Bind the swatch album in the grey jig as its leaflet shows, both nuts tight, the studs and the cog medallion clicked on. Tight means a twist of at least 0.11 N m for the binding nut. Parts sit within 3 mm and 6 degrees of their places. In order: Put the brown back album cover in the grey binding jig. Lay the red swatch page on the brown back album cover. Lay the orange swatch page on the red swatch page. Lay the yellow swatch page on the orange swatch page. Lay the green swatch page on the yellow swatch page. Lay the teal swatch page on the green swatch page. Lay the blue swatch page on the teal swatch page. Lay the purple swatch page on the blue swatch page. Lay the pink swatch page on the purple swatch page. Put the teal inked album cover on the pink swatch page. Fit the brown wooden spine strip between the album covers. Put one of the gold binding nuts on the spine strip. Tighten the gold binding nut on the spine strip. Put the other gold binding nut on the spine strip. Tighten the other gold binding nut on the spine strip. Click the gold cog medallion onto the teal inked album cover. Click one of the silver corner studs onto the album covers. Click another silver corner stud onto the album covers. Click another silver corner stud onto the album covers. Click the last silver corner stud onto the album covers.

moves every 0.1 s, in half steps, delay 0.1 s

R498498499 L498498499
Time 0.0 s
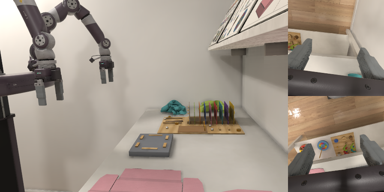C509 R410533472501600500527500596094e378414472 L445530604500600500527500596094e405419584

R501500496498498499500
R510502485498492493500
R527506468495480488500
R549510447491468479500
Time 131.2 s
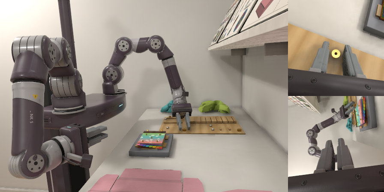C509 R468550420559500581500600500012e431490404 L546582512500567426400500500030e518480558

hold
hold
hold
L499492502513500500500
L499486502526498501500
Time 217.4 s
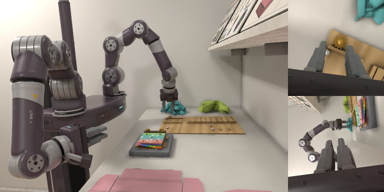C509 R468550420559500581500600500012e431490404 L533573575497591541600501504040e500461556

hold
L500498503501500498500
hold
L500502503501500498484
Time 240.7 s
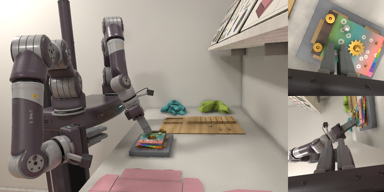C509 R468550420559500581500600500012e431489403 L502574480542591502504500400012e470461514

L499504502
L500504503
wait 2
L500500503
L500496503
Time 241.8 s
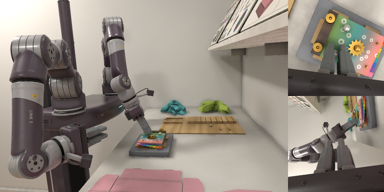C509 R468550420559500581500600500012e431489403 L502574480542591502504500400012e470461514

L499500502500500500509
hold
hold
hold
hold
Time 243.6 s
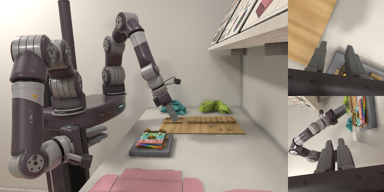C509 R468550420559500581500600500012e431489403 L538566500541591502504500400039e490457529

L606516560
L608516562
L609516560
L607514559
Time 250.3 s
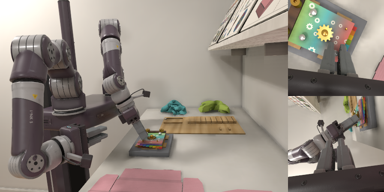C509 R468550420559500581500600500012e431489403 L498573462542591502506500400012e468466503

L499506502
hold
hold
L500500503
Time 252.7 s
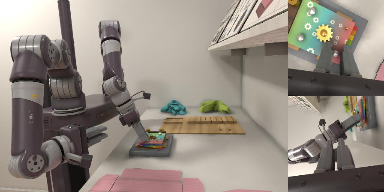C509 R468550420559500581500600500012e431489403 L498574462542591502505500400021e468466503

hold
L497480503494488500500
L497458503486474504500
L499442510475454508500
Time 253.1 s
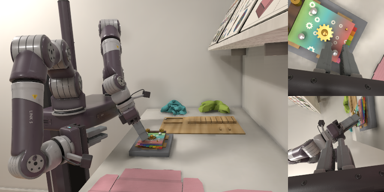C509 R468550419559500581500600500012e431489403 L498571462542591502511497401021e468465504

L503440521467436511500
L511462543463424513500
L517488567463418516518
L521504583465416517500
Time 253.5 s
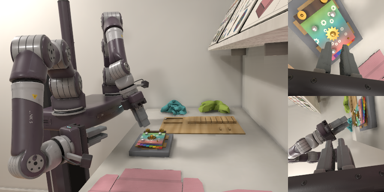C509 R468550420559500581500600500012e431489403 L500562470532595496563475426035e470455517

L522508589466416519500
L524510590470414520500
L522510589474414522500
L522512589475414523500
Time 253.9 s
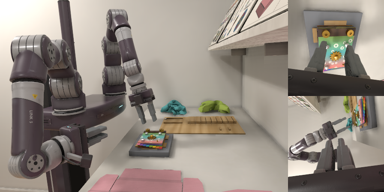C509 R468550420559500581500600500012e431489403 L505564489522597491596477484039e475450529

L522512589477416525500
L522510586478418523500
L521508580480422520500e521494544
L521510583485420524500
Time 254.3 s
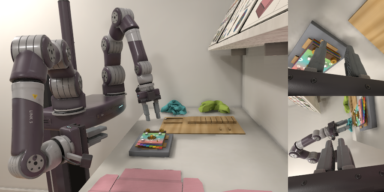C509 R468550420559500581500600500012e431489403 L509566505513598485592494539039e480448537

L522510586487418528500
L522510589487416531500
L522512589489414532500
L523512585491416532500
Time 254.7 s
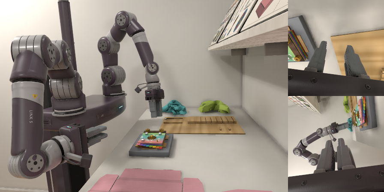C509 R468550420559500581500600500012e431489403 L514568523504598479551516584039e483450548

L525512586493416533500
L525512586495416535500
L525512586498418537500
L523512587501420540500
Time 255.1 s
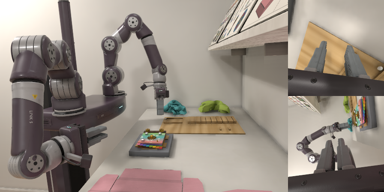C509 R468550420559500581500600500012e431489403 L520571543493595471477527594039e495453561

L525510589502420541500
L523510587505420541500
L523510582505424541500
L517514561504440532500
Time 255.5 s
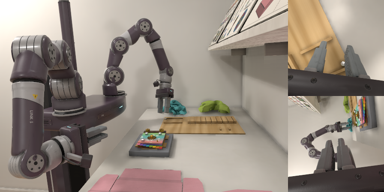C509 R468550420559500581500600500012e431489403 L525573562483592465423511563039e505458574

L509518539504456524500
L503514518504476514500
hold
L500500500500498500500
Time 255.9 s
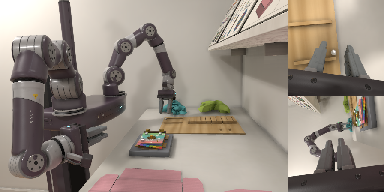C509 R468550420559500581500600500012e431489403 L527576567481591462411500545039e508461578

L500498500500500500500
hold
hold
hold
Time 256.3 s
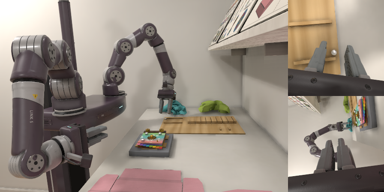C509 R468550420559500581500600500012e431489403 L527576567480591462411500545039e508462578

hold
L500516506500500500484
L502530507
L502534504
L500528503
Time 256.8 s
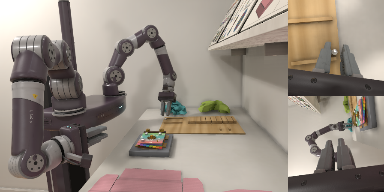C509 R468550420559500581500600500012e431489403 L527580567480590462411499545023e511464579

L500518503
hold
hold
L497500500498500499477
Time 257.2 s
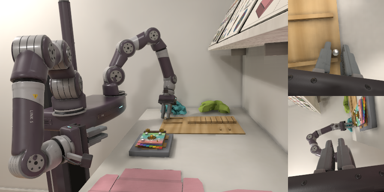C509 R468550420559500581500600500012e431489403 L528583567480591462411499545023e513467580

hold
hold
hold
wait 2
L499470502
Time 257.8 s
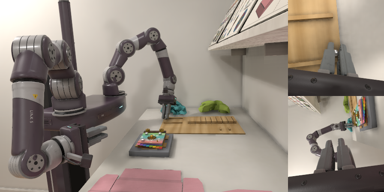C509 R468550420559500581500600500012e431489403 L527583567481590462411500545012e513467581

L500438500
L496408492
L492396478
L488418440
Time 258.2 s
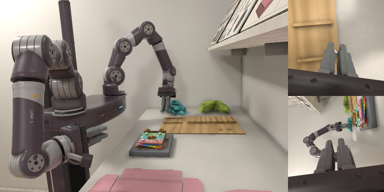C509 R468550420559500581500600500012e431489403 L527569566482591462411501545012e506459578

L481456401
L479486378499500502500
L479502373
L479508373
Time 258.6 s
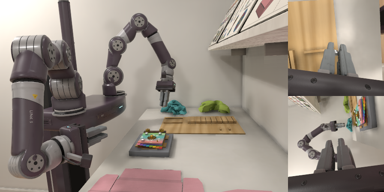C509 R468550420559500581500600500012e431489403 L524561545481591463411499546012e498451565

L478508374
L476506373
L476506373
L478508374
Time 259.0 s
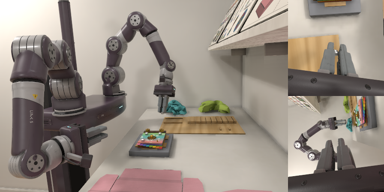C509 R468550420559500581500600500012e431489403 L519563513481591463411499546012e496452547

L479508375
L477508371
L478506374497500500500
L479506375
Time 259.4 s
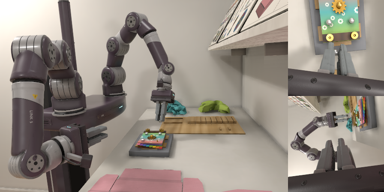C509 R468550420559500581500600500012e431489403 L514566486480591463411499546012e495456532

L481506380
L483504402
L486502426
L490504455
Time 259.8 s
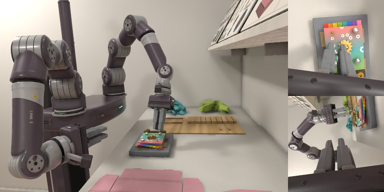C509 R468550419559500581500600500012e431489404 L511567465480591463411499546012e494461520

L495508475
L499508489
L498508496
hold
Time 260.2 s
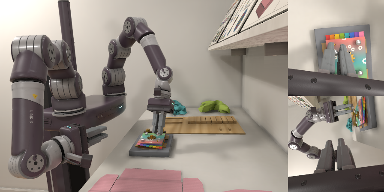C509 R468550420559500581500600500012e431489404 L510569461480590462411500545012e494463518

hold
hold
L495506491
L492514478
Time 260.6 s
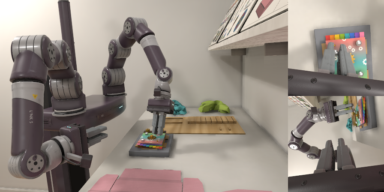C509 R468550420559500581500600500012e431489404 L510570460480590462411500545012e495464517

L494514482
L498512493
L499510502
L497508503
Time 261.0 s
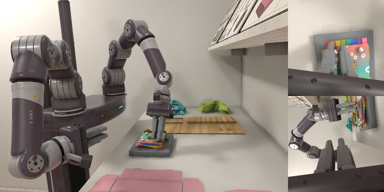C509 R468550419559500581500600500012e431489404 L509573457480590462411500546012e495466514

L499506502
hold
hold
L500502503
L500504503
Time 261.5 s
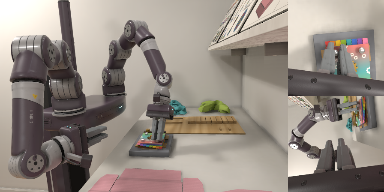C509 R468550420559500581500600500012e431489404 L509574457480590462411500545012e495467514

L499506502
L500506500
hold
hold
L500504500
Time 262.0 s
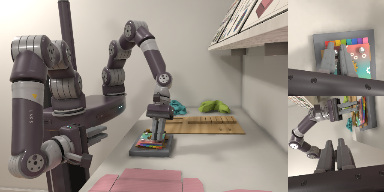C509 R468550420559500581500600500012e431489403 L509574457480590462411500545012e495467514

L500502500
L500498500
L500496500
hold
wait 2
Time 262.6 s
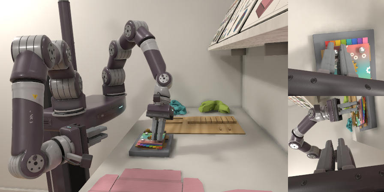C509 R468550420559500581500600500012e431489404 L509574457480591462411499546012e495467514

L499498502498500499514
L499498502498500499509
hold
L500500503
hold
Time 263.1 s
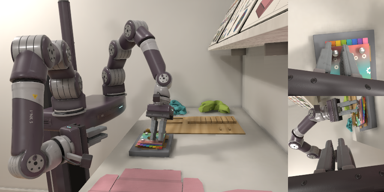C509 R468550420559500581500600500012e431489403 L509574457481590462411500546021e495467514

hold
hold
L497474503
L495448503
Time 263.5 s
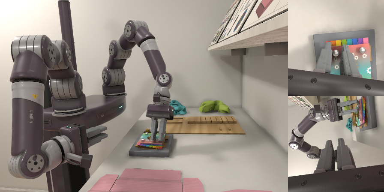C509 R468550420559500581500600500012e431489404 L509572457481590462411500545021e495466515

L479428509
L464416514
L456412518
L453412518
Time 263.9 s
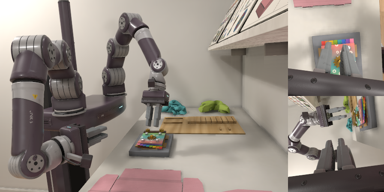C509 R468550420559500581500600500012e431489404 L504558459481590461411501545021e489457520

L460426516
L468440513
L482466509502500501500
hold
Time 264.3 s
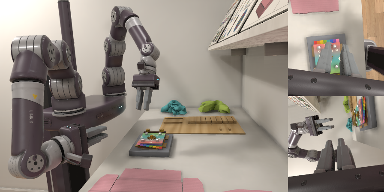C509 R468550420559500581500600500012e431489403 L497543462481590462411501545021e479447530

L499498502
hold
R500498503500500500540 L499498502500500500540
R500498503500500500540 L500498503500500500540
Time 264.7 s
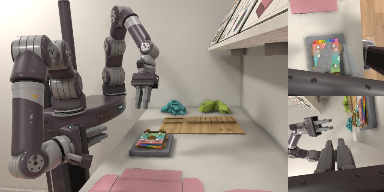C509 R468550420559500581500600500026e431489404 L497543461481590462411500545038e479447530

R497498503500500500540 L500498503500500500540
R497498503500500500540 L499498502500500500533
R499498502500500500535 L497498503
hold
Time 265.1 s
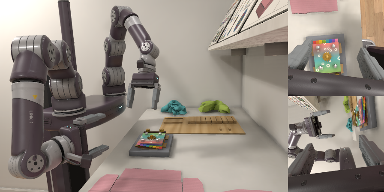C509 R468550420559500581500600500094e431489403 L496543461481591462411500545094e479447530

hold
hold
hold
hold
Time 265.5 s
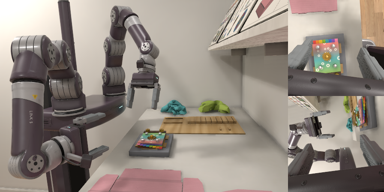C509 R468550420559500581500600500094e431489403 L496543462481591462411500545094e479447530

hold
hold
hold
hold
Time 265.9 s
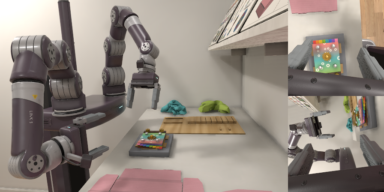C509 R468550420559500581500600500094e431489403 L496543462481591462411500545094e479447530

done
